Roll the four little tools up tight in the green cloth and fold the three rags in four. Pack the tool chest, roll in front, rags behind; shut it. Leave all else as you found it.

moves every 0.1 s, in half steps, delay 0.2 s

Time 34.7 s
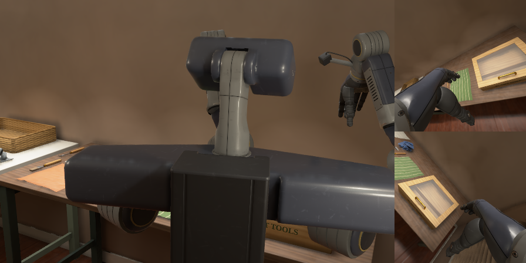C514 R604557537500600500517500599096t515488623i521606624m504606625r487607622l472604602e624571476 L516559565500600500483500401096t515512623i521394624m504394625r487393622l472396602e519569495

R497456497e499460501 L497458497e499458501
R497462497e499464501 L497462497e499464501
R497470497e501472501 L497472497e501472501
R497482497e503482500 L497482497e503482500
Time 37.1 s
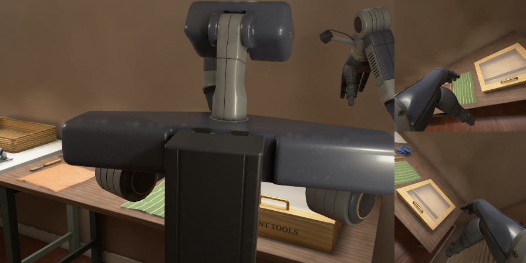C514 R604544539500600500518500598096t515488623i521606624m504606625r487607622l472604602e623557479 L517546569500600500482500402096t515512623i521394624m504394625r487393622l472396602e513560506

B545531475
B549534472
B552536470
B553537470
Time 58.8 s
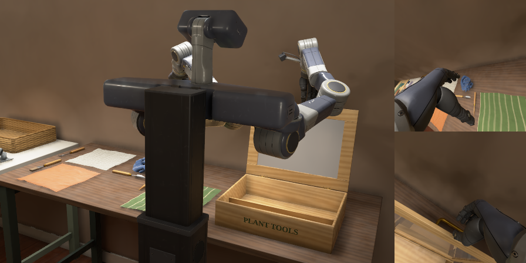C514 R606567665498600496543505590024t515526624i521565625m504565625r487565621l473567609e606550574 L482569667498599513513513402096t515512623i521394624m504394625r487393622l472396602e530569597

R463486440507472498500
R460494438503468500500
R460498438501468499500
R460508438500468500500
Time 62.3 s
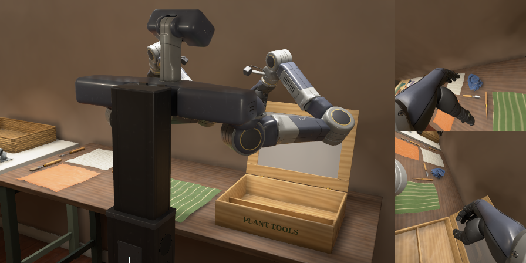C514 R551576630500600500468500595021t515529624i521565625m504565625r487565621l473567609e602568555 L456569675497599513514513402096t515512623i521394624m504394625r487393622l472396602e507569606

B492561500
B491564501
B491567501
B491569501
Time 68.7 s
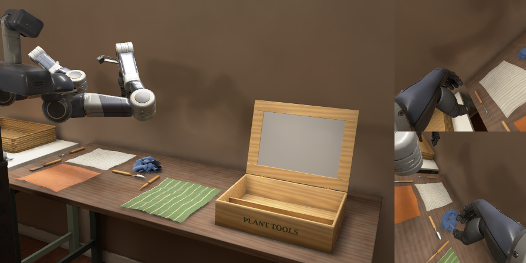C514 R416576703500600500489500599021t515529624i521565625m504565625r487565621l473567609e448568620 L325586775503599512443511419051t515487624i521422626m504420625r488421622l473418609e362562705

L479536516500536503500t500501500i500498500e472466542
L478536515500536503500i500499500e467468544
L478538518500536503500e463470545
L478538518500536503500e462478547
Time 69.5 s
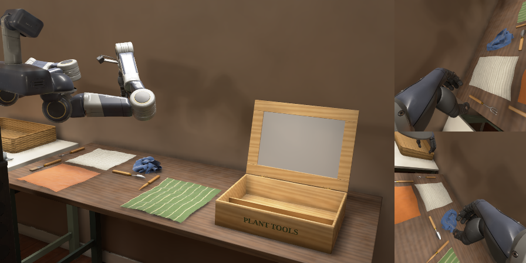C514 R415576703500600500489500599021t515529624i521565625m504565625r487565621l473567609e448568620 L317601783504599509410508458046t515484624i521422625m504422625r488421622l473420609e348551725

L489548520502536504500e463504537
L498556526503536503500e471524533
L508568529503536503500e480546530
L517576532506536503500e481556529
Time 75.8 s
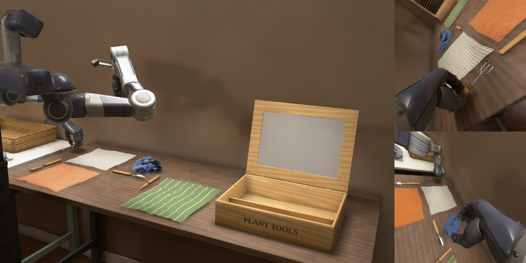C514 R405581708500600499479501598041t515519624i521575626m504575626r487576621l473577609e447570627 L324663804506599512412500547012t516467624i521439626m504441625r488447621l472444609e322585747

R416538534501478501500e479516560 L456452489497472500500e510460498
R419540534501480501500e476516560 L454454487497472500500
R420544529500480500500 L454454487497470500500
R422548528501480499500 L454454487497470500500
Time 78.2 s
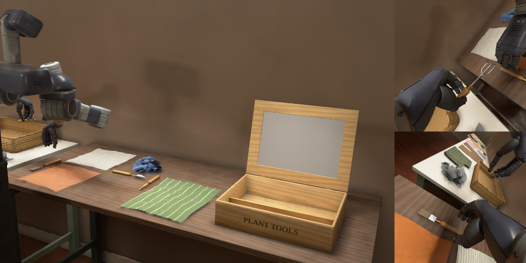C514 R312648749500600499414501552042t515519624i521575626m504575626r487576621l473577609e389596683 L271622779500600501428500431012t515467624i521439626m504441625r488446621l472444609e321556748

hold
hold
Lm501508496
hold
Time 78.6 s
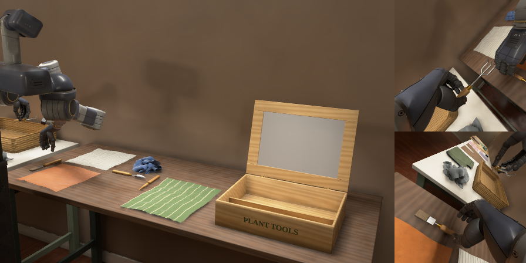C514 R308653751500600500413500549042t515519624i521575626m504575626r487576621l473577609e385597684 L268621776500600500433500425012t515467624i521439626m504441625r488446621l472444609e319555748

hold
R501498496
R503498494 L501498496
hold
hold
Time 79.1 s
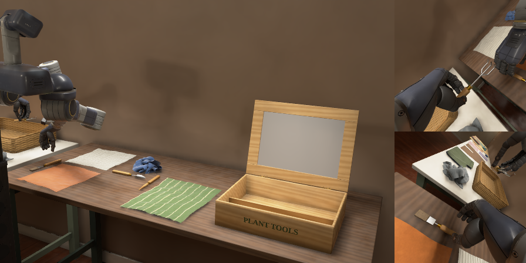C514 R308653751500600500413500549042t515519624i521575626m504575626r487576621l473577609e385597683 L268621776500600500433500426012t515467624i521439626m505441625r488446621l472444609e319555748

hold
R500508497t500504500i500495500m500496500r500496500l500496500
R501520496t500507499i500496499m500498499
R501532496t500503500i500497500m500497500r500497500
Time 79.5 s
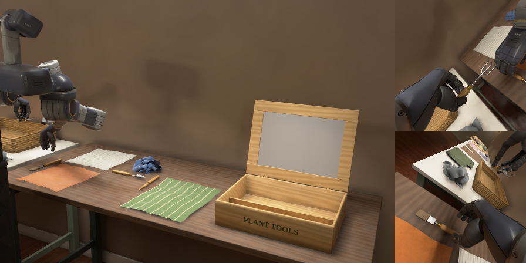C514 R309653751500600500413500549042t515519624i521575626m504575626r487576621l473577609e386597683 L268621776500600500433500426012t515467624i521439626m505441625r488446621l472444609e319555748

R501540496t500506499i500497499m500498499r500499500
R498546496t501512497i499493499m500496499
R500550494t500502500i500499500m500499500
R501546496t500495501i500502501m500501501
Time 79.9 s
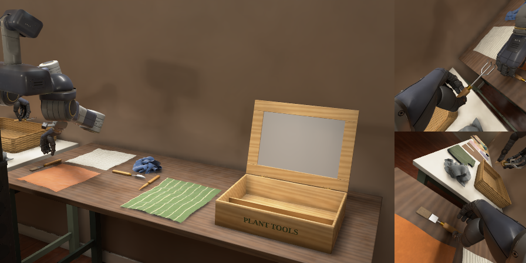C514 R309660751500600500413500549033t515524624i521571625m504571625r487572621l473573609e384601682 L268621776500600500433500426012t515467624i521439626m505441625r488446621l472444609e319555748

R501540499e484510496
R500530497 Lt501484495i500510497m500509496
R500520497
hold
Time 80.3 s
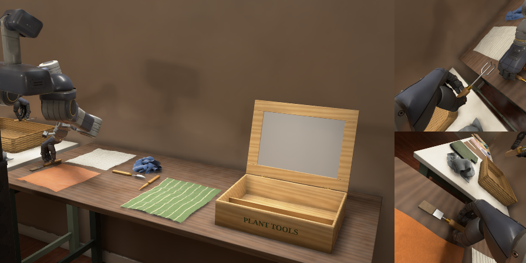C514 R309670750500600500413500549031t515524624i521570625m504571625r487572621l473573609e381605681 L268621776500600500433500426012t515467624i521439626m505441625r488446621l472444609e319555748

R501502496
hold
Ri500502500
Rt500503500i500496500m500496500r500496500l500496500
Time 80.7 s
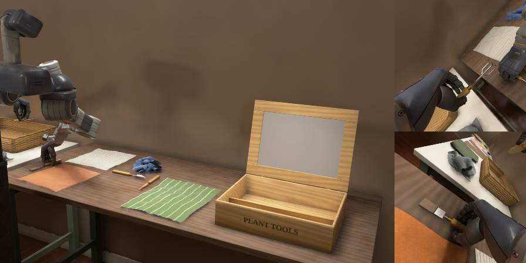C514 R309673750500600500413500549033t515523624i521570625m504571625r487572621l473573609e380606680 L268621776500600500433500426012t515467624i521440626m504441625r488446621l472444609e319555748

Rt500504500m500495500r500495500l500495500
Rm500495500
Rt500503500i500494500m500495500r500495500l500495500
Rt500503501m500495500r500495500l500495500
Ri500494500m500495500r500495500
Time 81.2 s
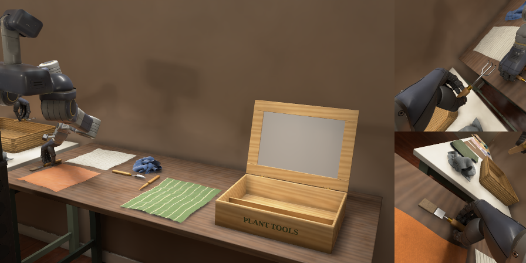C514 R308672751499600500413499549026t515527624i521568626m504566625r487567621l473569609e380606680 L268621776500600500433500426012t515467624i521440626m504441625r488446621l472444609e319555748

Rt500504500i500493499m500495500r500495500l500496500
Rt500505500i500494500m500495500r500495500l499496500
Rt500505500i500494500m500495500r500495500l499496500
Rt500502500i500499500m500499500r500494500l500494500 Lt502483495m500509495r500499501
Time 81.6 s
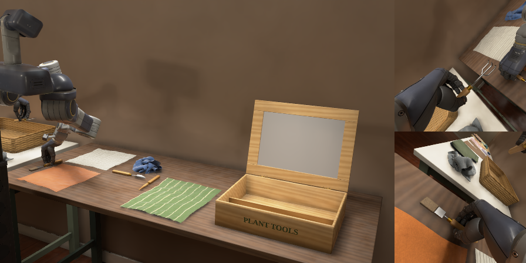C514 R309672750500600500413500549017t515529625i521562626m504560625r487562621l473564609e380606681 L268621776500600500433500426012t515467624i521440626m504441625r488446621l472444609e319555748

Rt500508497i500497498m500498498l500495500 L500498497
Rt501515495i499494497m500497498
Rt501519494i499491497m500496498
Rr501498499 Lr500501500
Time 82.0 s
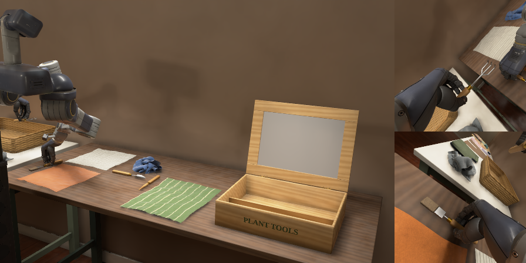C514 R309672750500600500413500549014t516530625i521559625m504558625r487556622l472557609e380605681 L268621776500600500433500426012t516467625i521440626m504442625r488445622l472444609e319555748

Rm501496498r501497499l500499500
Ri500491497
hold
R501500496
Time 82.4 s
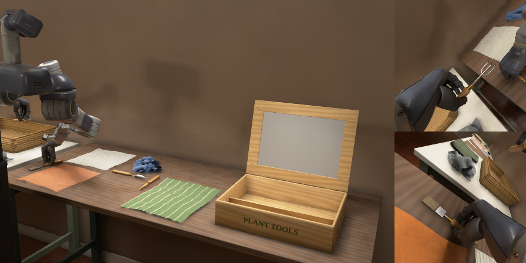C514 R309672750500600500413500549012t516531624i521559625m504558625r488555622l472556609e380605681 L268621776500600500433500426012t516468625i521440626m504442624r488445622l472444609e319555748

R501484496 L508500494
R501462496 L517500491
R506438497 L528500488501498501500
R514428491500502500500 L535502483503498503500
R536434482500514500500e561474499 L540504483
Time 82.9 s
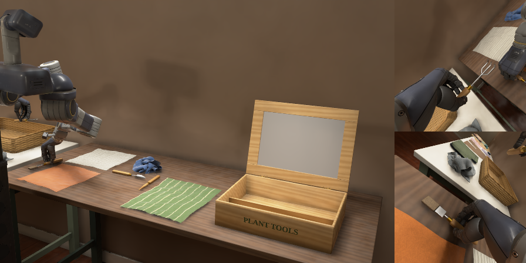C514 R309669750500600500413500549012t516531624i521559625m505558625r488555622l472555609e382604681 L270621775500600500433500426012t516468625i521440626m504442624r488445622l472444609e321555747

R557446474500526500500 L540504483501500501500t500482494m501507497r500502499
R574458468500532500500 L543504483501500501500e540496475
R582466462500534500500 L543504483e543494472
R585468459500536500500 L542504482501498501500e543496469
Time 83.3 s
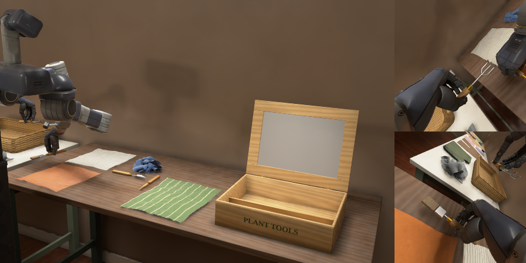C514 R316656747500600500418500557012t516531624i521559625m505558625r488555622l472555609e395599680 L278622772499600501434500425012t516468625i521440626m504442624r488445622l472444609e330555743

R584468461499536501500 L542504482503498503500e543498466
R582466462497536500500 L542504482e544502465
R582466462499534499500 L542506482501500501500e540498463
R584468461499534499500 L540506483500500503500
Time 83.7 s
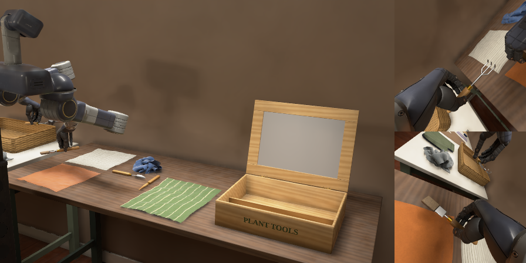C514 R334648739500600501436499577012t516531624i521559625m505558625r488555622l472555609e414598671 L287623769497600503434500424012t516468625i521440626m504442625r487446622l472444609e339554736

R585468462500536500500 L542504484503500503500
R585468462500536500500 L543504483
R582470462499534499500e544494448 L543504480501498501500
R575474464499534499500t500518494m500497499e537492452 L542504482501498501500
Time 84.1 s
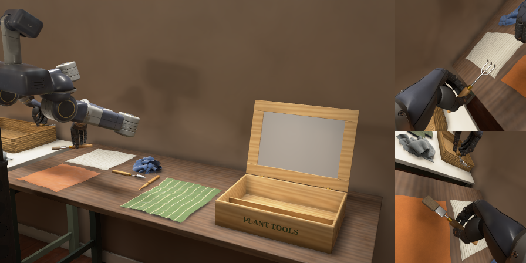C514 R353641731500600501459499591012t516531624i521559625m505558625r488555622l472555609e426598660 L296625766496600504435500424012t516468625i521440626m504442625r487446622l472444609e347554727

R567480464500536500500e530496454 L542506484501498501500
R557488466500536500500 L542506484501500501500
R551494466499534499500 L540504483503500503500t499482494
R547498467499534499500 L540504483e528494438
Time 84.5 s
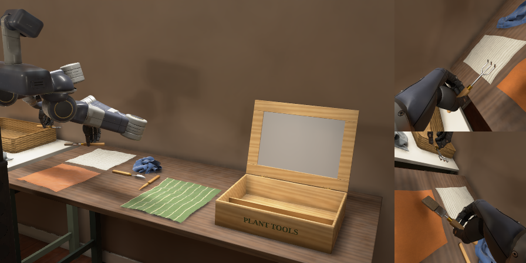C514 R368636724500600501481499598012t516532624i521559625m505558625r488555622l472555609e435597648 L304626763495600505435500424012t516468625i521440626m504442625r487446622l472444609e355554716

R546500466500534500500 L542506482501498501500
R544500467500536500500 L542506484501498501500
R544498467499536499500e509506473 L540504483
R544498467499534499500e510498474 L542504484501500501500
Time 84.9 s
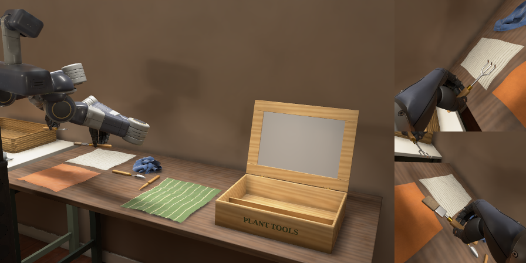C514 R380635716500600501511499599012t516532624i521559626m504558625r488555622l472555609e437600640 L315628759493600506436500423012t515467625i521440626m504442625r487446622l472444609e361553703

R543500466500534500500 L542506484503500503500
R544500467500536500500r500496498 L540506483e513518430
R544500467499534499500 L539506485501498501500e512530432
R539498470499530499500 L535504486501498501500e506524438
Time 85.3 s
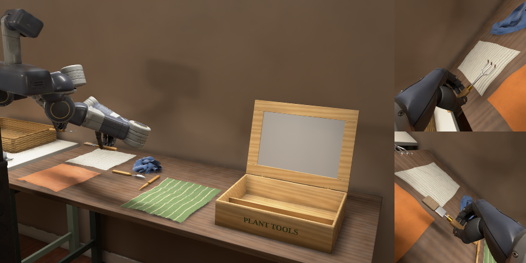C514 R389635710500600501534499594012t516532624i521559626m504558625r488555622l472555609e439601633 L323629756492599507436500423012t515467625i521440626m504442625r487446622l472444609e364553689

R533498473500528500500 L531504488501500501500e501508449
R523498481500522500500 L522502491
R515500487499514499500 L514502494
R508500494 L506502497
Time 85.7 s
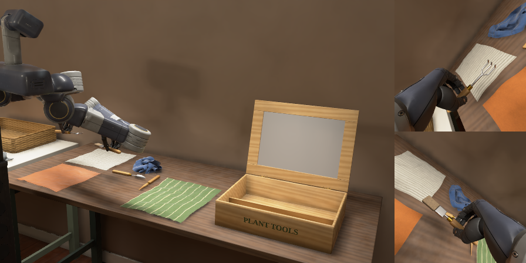C514 R399635702500600501558500582012t516532624i521559626m504558625r487555621l472555609e440603628 L332630753490599508437500422012t515467625i521440626m504442625r487446622l472444609e365558675

L501500499
R497498500500500500500
hold
Rt499517494i499490496
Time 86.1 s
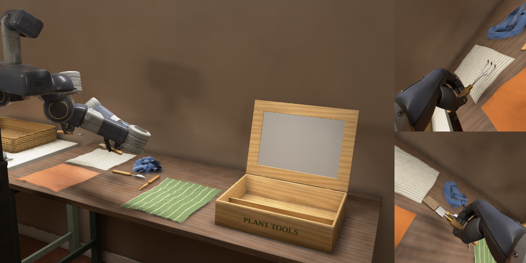C514 R402635701500600500563500578012t516532624i521559626m504558625r487555621l472555609e440603627 L334630752490599509437500422012t515467625i521440626m504442625r487446622l472444609e365558672

hold
R496500502 L496500502
hold
R496500502
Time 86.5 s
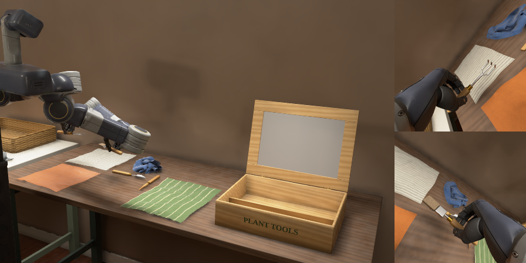C514 R402635701500600500563500578012t516532624i521560625m504558625r487555621l472555609e440603627 L335630752490599509437500423012t515467625i521440626m504442625r487446622l472444609e365557672

hold
L496500499
hold
Le503512497
Le505532491
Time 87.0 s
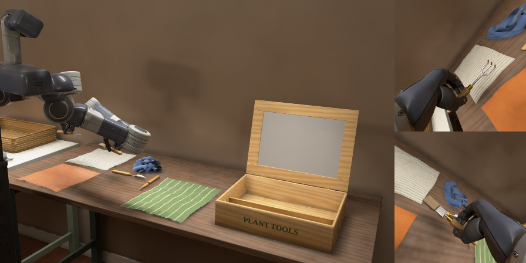C514 R401636701500600500563500578012t516532624i521560625m504558625r487555621l472555609e439603627 L334631752490599509437500423012t515467625i521440626m504442625r487446622l472444609e365558673

Le505548491
Le504542493
hold
hold
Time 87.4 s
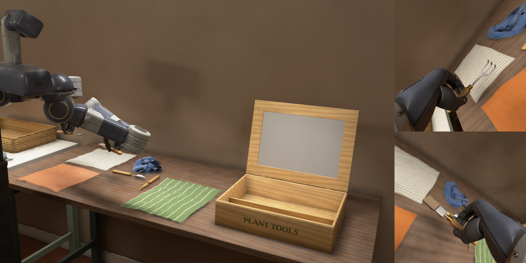C514 R402635701500600500563500578012t516532624i521560625m504558625r487555621l472555609e439603627 L334631752490599509437500422012t515467625i521440626m504442625r487446622l472444609e366564672

hold
B500496501
Rt498517495i500490497 B499490503
B497481505
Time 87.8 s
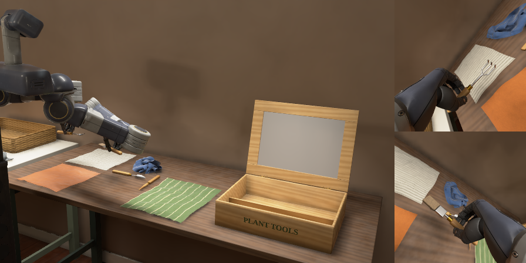C514 R402636701500600500563500578012t516532624i521560625m504558625r487555621l472555609e439603627 L334631752490599509437500423012t515467625i521440626m504442625r487446622l472444609e366566671

L503496494501500501500 B496473507
R503498491 B496466509
B495459511
B494453512
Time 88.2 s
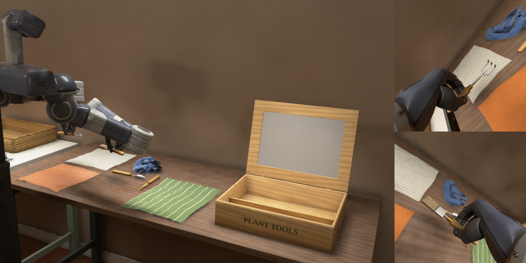C514 R405636698500600500562500579013t516532624i522559625m504558625r487555622l472555609e445603624 L337631748490599508438500422012t515467625i521440626m504442625r487446622l472444609e370566666

B494448514
B494444515
B493440516
B493437516
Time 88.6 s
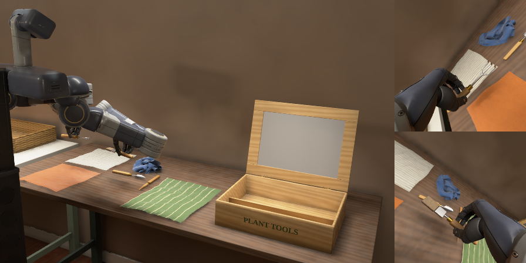C514 R417635686500600500559500581013t516531625i522559625m504558625r487555622l472555609e459603614 L347630734489599508441500419012t515467625i521440626m504442625r487446622l472444609e383566654

B493435517
B492434518
B492434518
B493436517
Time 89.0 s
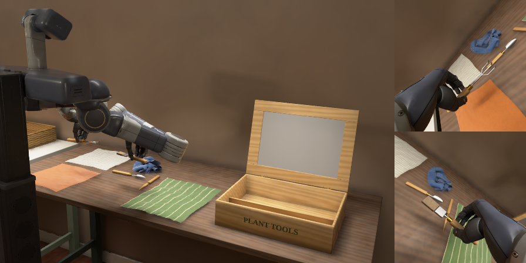C514 R434635671500600500555500584013t516531625i522559625m504558625r487555622l472555609e479603602 L362630716489599508445500417012t515467625i521440626m504442625r487446622l472444609e401566637

B493438516
B493441515
B493446514
B494451513
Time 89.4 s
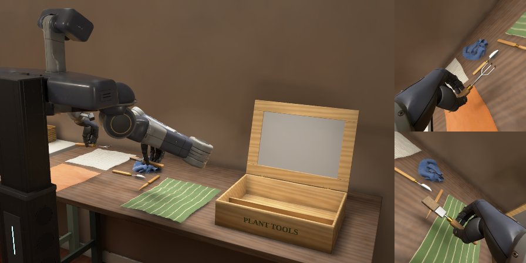C514 R450635658500600500551500586013t516531625i522559625m504558625r487555622l472555609e501603590 L376630699488599507449500414012t515467625i521440626m504442625r487446622l472444609e421566622

Rm500498499 B495456512
B496463510
B496470508
B497478506
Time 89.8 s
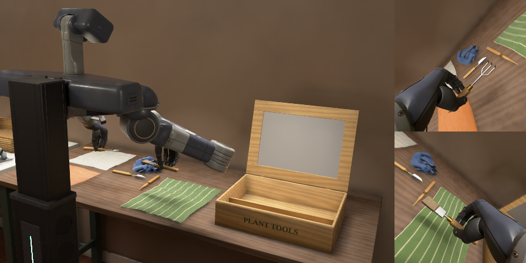C514 R465635647500600500547500588013t516531625i522559625m504558625r487555622l472555609e518603582 L389630685488599507453500412012t515467625i521440626m504442625r487446622l472444609e437566610

B498485504
hold
hold
hold
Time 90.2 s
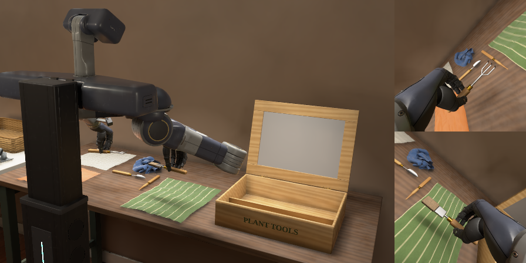C514 R474636642500600500545500589013t516532625i522559625m504558625r487555622l472555609e526603578 L397630678488599507455500411012t515467625i521440626m504442625r487446622l472444609e445566605

L497500500
hold
hold
hold
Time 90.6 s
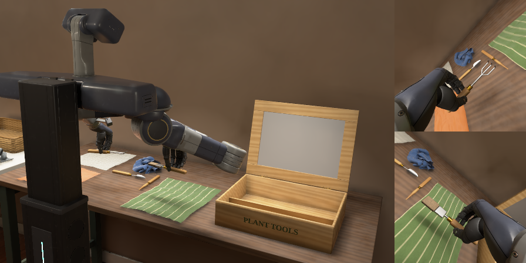C514 R473635642500600500545500589013t516532625i522559625m504558625r487555622l472555609e526603578 L396631678488599506455500411012t515467625i521440626m504442625r487446622l472444609e445566605

hold
hold
R496510499500498500500
R496524496501496501500
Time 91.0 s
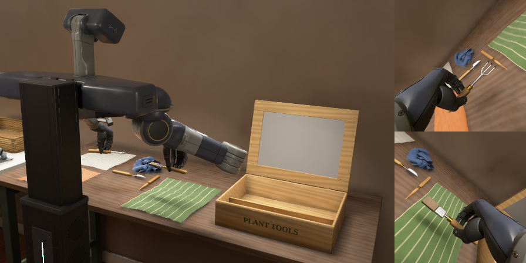C514 R473636642500600500545500589013t516532625i522559625m504558625r487555622l472555609e526603578 L397630678488599506455500411012t515467625i521440626m504442625r487446622l472444609e445566605

R494536492503494503500
R493546490502492504500
R493554490502490504500e502516463
R491558492502490504500e503514465
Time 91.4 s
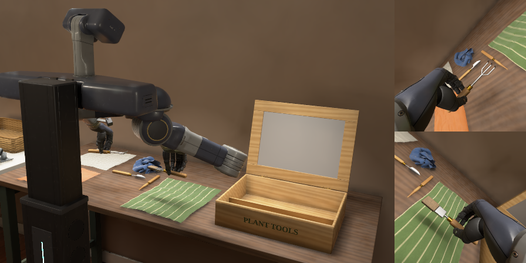C514 R473640641499600501543500590013t516532625i522559625m504558625r487555622l472555609e526606574 L397630678488599506455500411012t515467625i521440626m504442625r487446622l472444609e445566605

R491560492502490504500e500516465
R493560490502490504500e497516465
R494560492503492503500e496514469
R494560495501494501500
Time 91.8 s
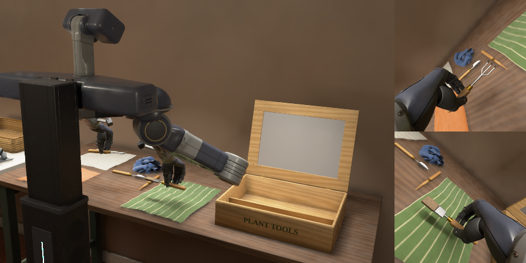C514 R471653640496600501536500593013t516532625i522559625m504558625r487555622l472555609e526610566 L397630678488599506455500411012t515467625i521440626m504442625r487446622l472444609e445566605

R496554496
R497546497
R499534499501500501500
R499522499
